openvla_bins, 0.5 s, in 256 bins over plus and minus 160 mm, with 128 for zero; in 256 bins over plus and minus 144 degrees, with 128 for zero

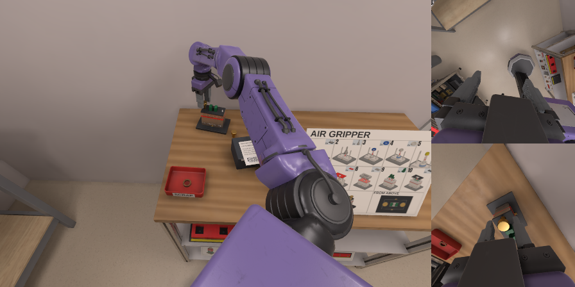R -51 -185 863, 0 65 76, 54 -64 55, 42. L -544 241 5, 0 65 76, 64 -58 50, 94. Base. Head -50 49. Camera 670, 0 -65 -76

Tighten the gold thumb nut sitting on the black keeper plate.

128 128 128 128 127 127 36 128 128 128 128 128 128 255 128 128 128 128 128
